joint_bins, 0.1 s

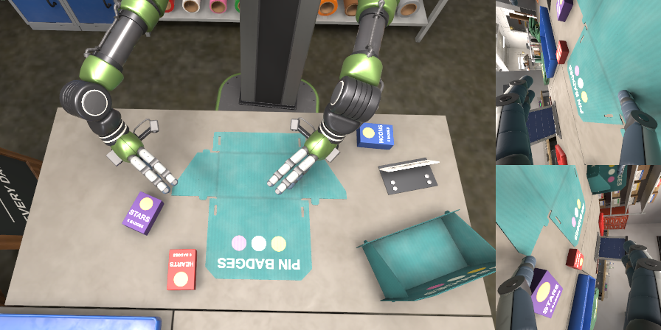R joints 19 6 75 29 -73 -80, 571 -207 889, 56 75 -35, 21 28 94, 126, tips 0 -75 146, 12 74 147, -12 74 147. L joints -10 -7 90 12 -64 -33, 533 55 879, 68 -57 -46, -35 29 -89, 126, tips 0 71 147, 12 -74 147, -12 -74 147. Torso joints 757. Base. Camera 787 -6 1596, -37 -4 -93, -11 99 1

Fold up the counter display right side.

127 128 127 128 130 128 255 128 128 128 128 128 128 128 128 128 128 128 128 128 128 128 255 128 129 127 128 128 128 128 128 128 128 128 128 128
